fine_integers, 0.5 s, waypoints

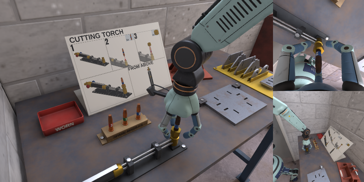R 318 173 77, 0 0 -100, 24 -97 0, 47, tips 0 -32 146, 27 16 146, -27 16 146. Base. Camera -10 422 497, 77 -28 -58, -32 -95 2
31775,17349,7749,-31188,-3743,35,4686,0,-3153,14646,2705,1574,14649,-2712,1595,14647,0,0,0

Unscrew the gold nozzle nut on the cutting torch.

31770,17355,7776,-31354,-1867,30,2120,0,-1851,14654,1705,974,14649,-1712,995,14647,6,4,0
